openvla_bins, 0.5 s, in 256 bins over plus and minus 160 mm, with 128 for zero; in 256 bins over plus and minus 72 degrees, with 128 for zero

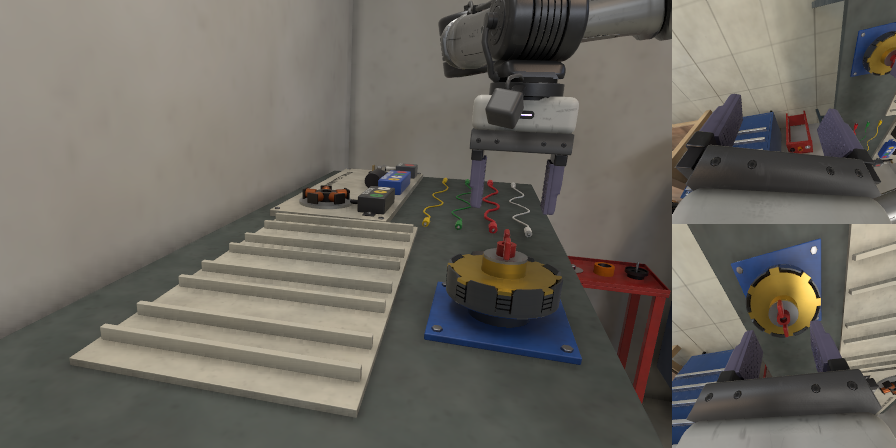R 188 -29 509, -3 96 27, -95 -11 30, 60. L 469 -170 304, -2 96 27, -77 -19 61, 94. Base. Camera 249, 2 -96 -27

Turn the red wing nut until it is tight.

129 78 114 128 128 128 164 128 128 128 128 128 128 255 128 128 128
